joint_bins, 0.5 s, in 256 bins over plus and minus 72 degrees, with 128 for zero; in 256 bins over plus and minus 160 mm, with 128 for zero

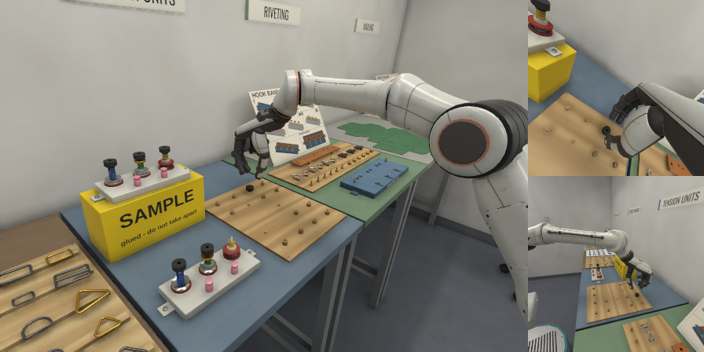R joints 32 35 60 -4 59 -36, 739 -366 77, -1 1 -100, 95 -30 -1, 36, tips 21 37 177, 33 95 178, 9 95 178, -14 57 94, -30 56 85. Torso joints 334. Camera 369 363 441, 37 -83 -42, -90 -43 5

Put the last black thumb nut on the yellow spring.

129 134 123 130 128 125 69 128 128 128 128 128 128 128 128 128 128 128 128 128 128 128 128
